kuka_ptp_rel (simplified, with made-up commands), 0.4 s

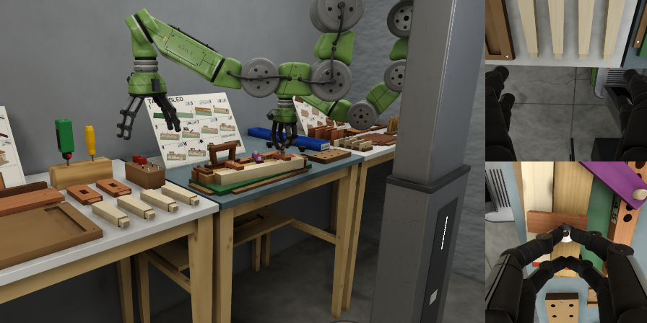R joints -20 -1 27 91 107 162 127, 451 -66 101, 0 0 -100, 100 -1 0, 7, tips 19 -10 148, 18 13 148, -18 5 145, -18 -6 145. L joints 45 2 77 39 75 -165 120, 408 528 244, 0 0 -100, 0 -100 0, 126, tips 18 74 147, 18 -74 147, -18 -74 147, -18 74 147. Torso joints 821. Base. Camera -467 1020 436, 70 -66 -27, -69 -73 1

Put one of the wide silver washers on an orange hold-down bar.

R: PTP_REL {A1 -0.22, A2 0.26, A3 -1.67, A4 0.10, A5 4.12, A6 -4.49, A7 4.34}
R: GRIP(0.0)
L: PTP_REL {A1 -0.02, A2 -0.05, A3 -0.98, A4 0.94, A5 -0.35, A6 0.36, A7 -0.33}
SET_torso({t1 3.5})
